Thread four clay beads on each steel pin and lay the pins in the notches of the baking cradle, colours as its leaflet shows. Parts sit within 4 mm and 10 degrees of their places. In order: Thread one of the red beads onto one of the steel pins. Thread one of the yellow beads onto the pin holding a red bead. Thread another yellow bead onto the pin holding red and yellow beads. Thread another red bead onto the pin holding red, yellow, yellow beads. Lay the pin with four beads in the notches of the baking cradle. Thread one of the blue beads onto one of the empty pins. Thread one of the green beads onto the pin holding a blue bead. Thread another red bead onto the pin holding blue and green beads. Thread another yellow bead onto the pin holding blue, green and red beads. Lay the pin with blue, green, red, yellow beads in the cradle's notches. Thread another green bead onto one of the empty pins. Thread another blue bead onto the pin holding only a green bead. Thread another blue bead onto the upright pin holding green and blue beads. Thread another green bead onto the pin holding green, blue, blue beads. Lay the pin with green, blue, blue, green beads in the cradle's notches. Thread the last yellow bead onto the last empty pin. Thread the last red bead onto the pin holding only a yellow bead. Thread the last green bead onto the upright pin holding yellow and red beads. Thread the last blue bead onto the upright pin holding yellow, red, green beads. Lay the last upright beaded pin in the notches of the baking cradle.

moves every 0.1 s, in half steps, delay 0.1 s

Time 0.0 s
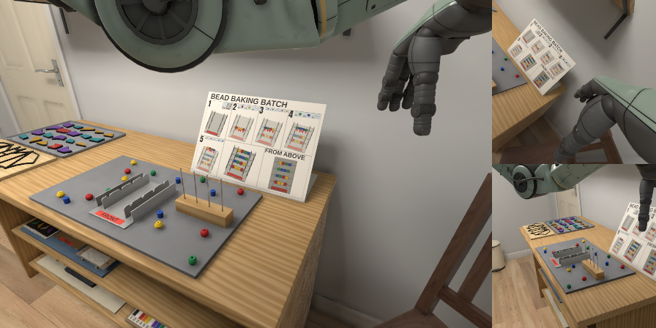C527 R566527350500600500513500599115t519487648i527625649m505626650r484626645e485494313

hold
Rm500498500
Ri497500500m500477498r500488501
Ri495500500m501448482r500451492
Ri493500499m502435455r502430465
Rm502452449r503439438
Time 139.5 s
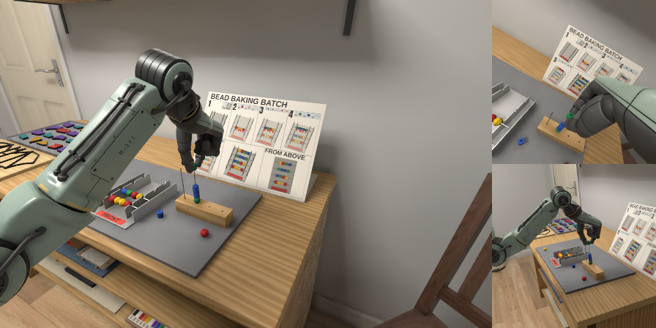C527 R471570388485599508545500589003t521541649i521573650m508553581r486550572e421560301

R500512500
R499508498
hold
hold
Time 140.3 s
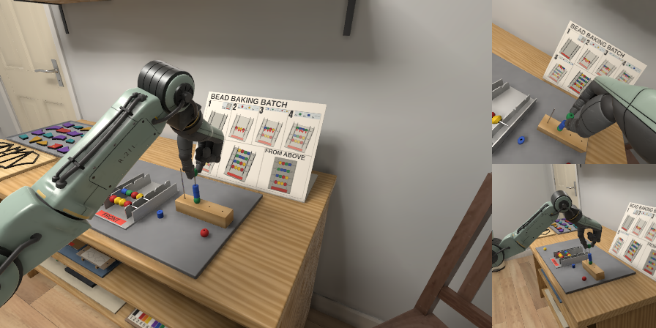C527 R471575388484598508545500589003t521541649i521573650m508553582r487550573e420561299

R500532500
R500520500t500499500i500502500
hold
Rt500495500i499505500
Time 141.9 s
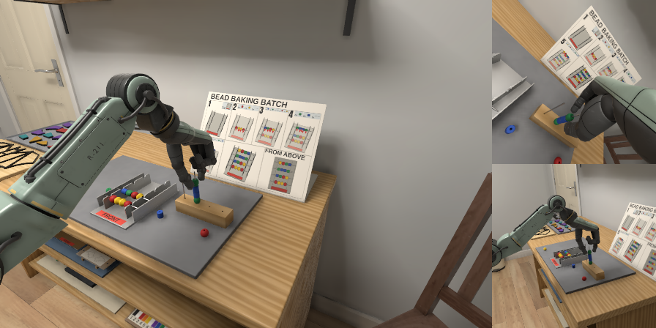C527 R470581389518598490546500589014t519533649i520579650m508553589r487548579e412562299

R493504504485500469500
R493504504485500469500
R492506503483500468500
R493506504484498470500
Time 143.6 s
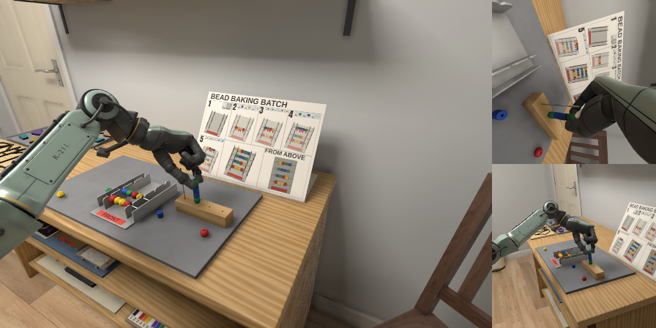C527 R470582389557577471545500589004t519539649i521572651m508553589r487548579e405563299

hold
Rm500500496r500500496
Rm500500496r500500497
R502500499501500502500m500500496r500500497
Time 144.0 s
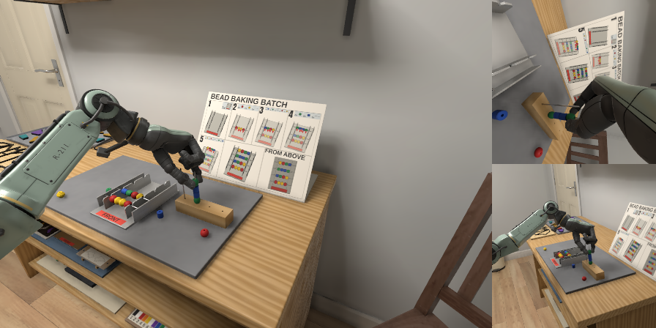C527 R470582389557577471545500589003t520540649i521571650m508553585r487548575e405563299

Rm500500496r500500497
Rm500500496r500501497
hold
Rm500500497r499501498
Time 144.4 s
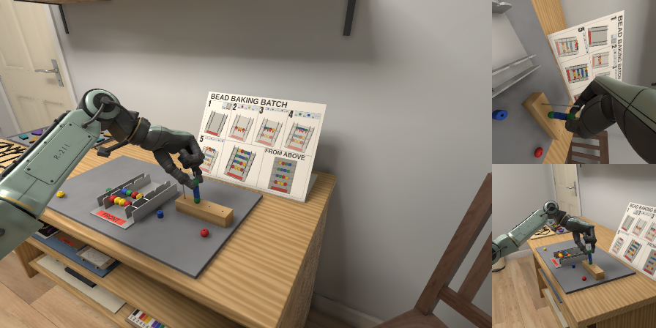C527 R470582389556577471545500589003t520540649i521571650m508553580r487549571e405563299

R500498500503500503500
R501498497509500514500r500501498
R505496496513500525500
R505496496513500525500r500502499
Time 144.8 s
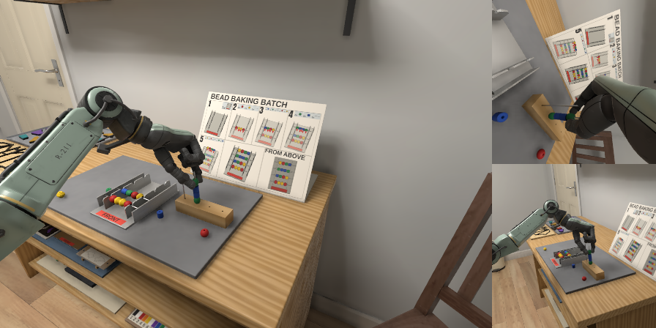C527 R470582389551582474545500589003t519540649i521571650m508553577r486550569e406563299

R502492499508500516500
R500480500503500508500
R500466500501500504500
R500460500
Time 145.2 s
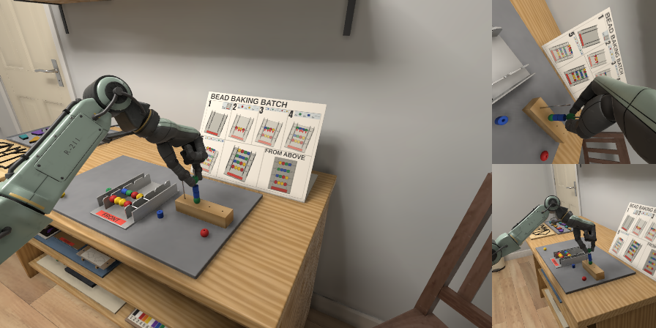C527 R470579389541589479545500589003t519540649i521571650m508553577r486551568e408563299

R500460500
R498476501
hold
R498504501
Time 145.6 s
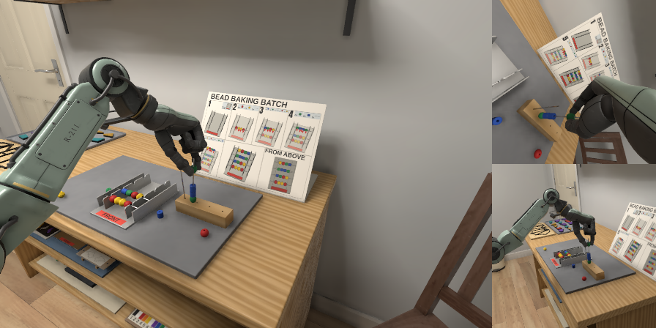C527 R470572389541589479545500589003t519540649i521571650m508553577r486551568e409562302

R500508500
R502508499
R502506499
hold
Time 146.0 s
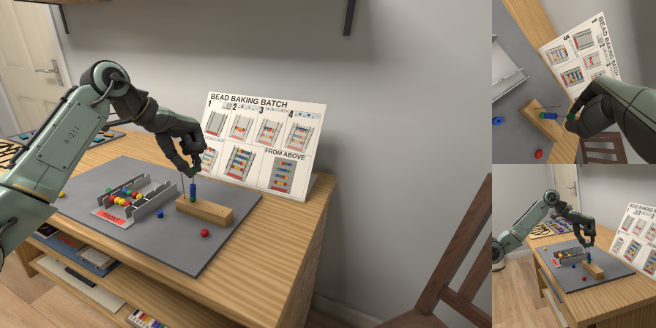C527 R470574389541589479545500589003t519540649i521571650m508553577r486551568e409562302

hold
hold
R513502494503500501500
R527506487504500505500
R538512481505500509500
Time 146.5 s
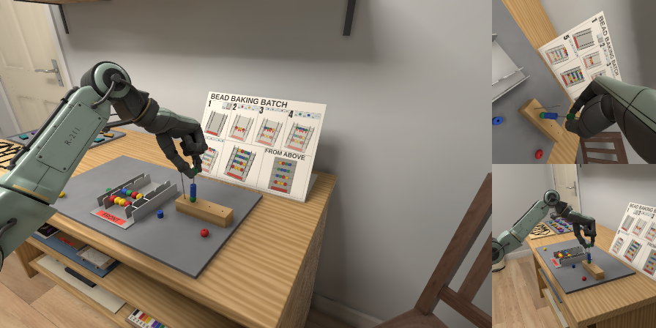C527 R471574388540589479545500589003t519540649i521571650m508553577r486551568e409562301

R541516478505500509500
R541518478505500509500
R540522480505500509500
R536528482503500509500
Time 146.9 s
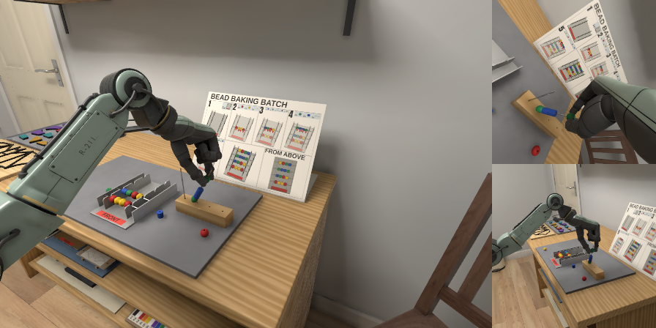C527 R479578384534592483545500589003t519540649i521571650m508553577r486551568e412562299

R532532481503500509500
R530534484505500509500
R527538487508500510500
R521540489508500510500
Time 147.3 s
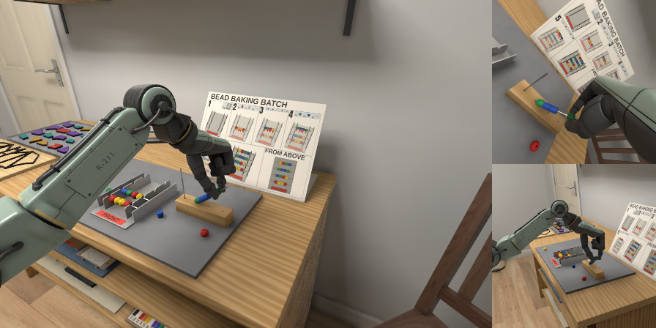C527 R486585380527595486545501589003t519540649i521571650m508553577r486551568e414562296

R516538490505500509500
R509524495504500505500
hold
R500500500
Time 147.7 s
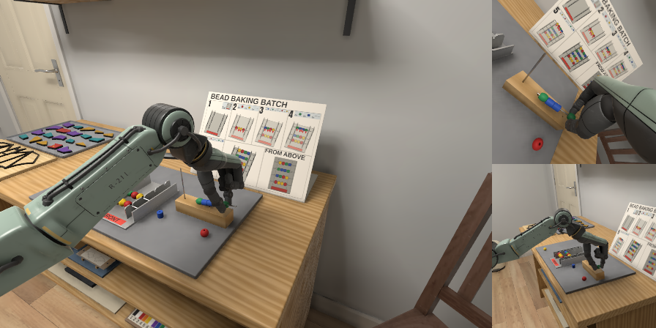C527 R490592379520597490545500589003t519540649i521571650m508553577r486551568e415563294

hold
hold
hold
hold
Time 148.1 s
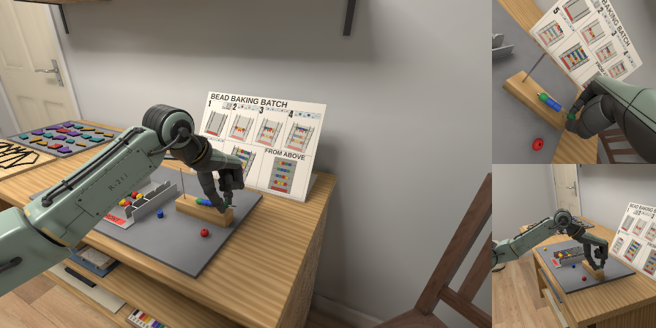C527 R490592379520597490545500589003t519540649i521571650m508553577r486551568e415563294

hold
hold
hold
hold
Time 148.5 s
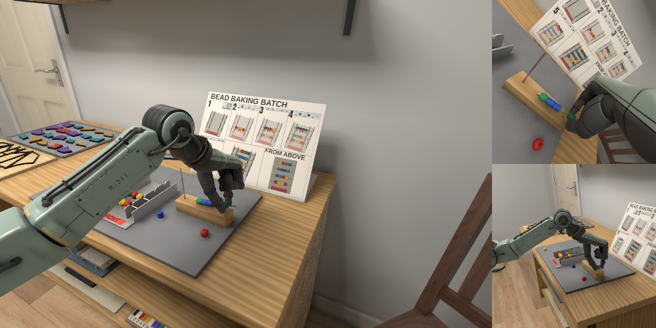C527 R490592379520597490545500589003t519540649i521571650m508553577r486551568e415563294

hold
hold
hold
hold
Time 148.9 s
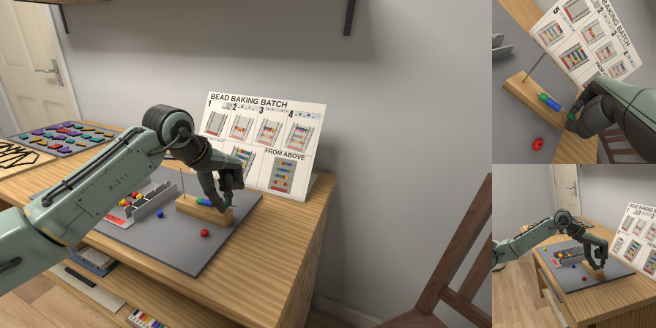C527 R490592379520597490545500589003t519540649i521571650m508553577r486551568e415563294

hold
hold
hold
Rt502507498
